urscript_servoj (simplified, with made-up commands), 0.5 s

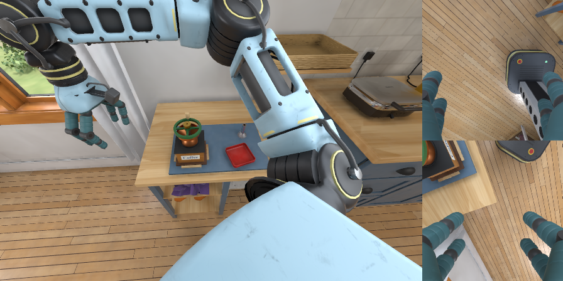R joints 123 22 -105 85 -60 91 121, 477 -62 1109, 1 1 -100, -47 88 0, 67, tips 19 -41 131, 19 43 131, -19 43 131, -19 -43 131. L joints -56 84 77 128 -79 109 -56, 328 374 1045, 0 0 -100, 0 -100 0, 112, tips 19 66 131, 19 -66 131, -19 -66 131, -19 66 131. Torso joints 681. Base. Head -46 50. Camera 107 -54 1377, 45 -46 -76, -72 -70 0
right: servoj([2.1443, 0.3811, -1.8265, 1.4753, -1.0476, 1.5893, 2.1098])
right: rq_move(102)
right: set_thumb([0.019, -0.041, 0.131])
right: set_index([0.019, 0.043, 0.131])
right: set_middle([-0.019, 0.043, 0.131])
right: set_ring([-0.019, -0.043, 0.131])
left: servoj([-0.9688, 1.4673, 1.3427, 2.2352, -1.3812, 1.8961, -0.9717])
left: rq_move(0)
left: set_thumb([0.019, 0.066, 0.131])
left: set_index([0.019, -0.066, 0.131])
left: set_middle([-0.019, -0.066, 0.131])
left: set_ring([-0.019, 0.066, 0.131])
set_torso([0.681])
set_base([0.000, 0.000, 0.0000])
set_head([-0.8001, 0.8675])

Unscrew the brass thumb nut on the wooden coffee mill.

right: servoj([2.0884, 0.8360, -1.8309, 1.7538, -1.2171, 1.6366, 1.2424])
right: rq_move(167)
right: set_thumb([0.019, -0.026, 0.131])
right: set_index([0.019, 0.028, 0.132])
right: set_middle([-0.019, 0.028, 0.132])
right: set_ring([-0.019, -0.029, 0.132])
left: servoj([-0.9694, 1.4674, 1.3424, 2.2349, -1.3828, 1.8963, -0.9723])
